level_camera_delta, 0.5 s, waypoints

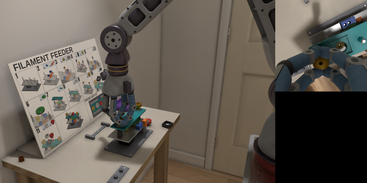R -57 384 719, 0 100 -1, 77 0 64, 0, tips 19 -5 146, 18 2 145, -18 5 146, -18 -1 144. Base. Camera 495, 0 37 93, 100 1 0

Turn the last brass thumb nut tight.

R500499501500577499501t499516491i500480488m500479488r500518489 B500500500
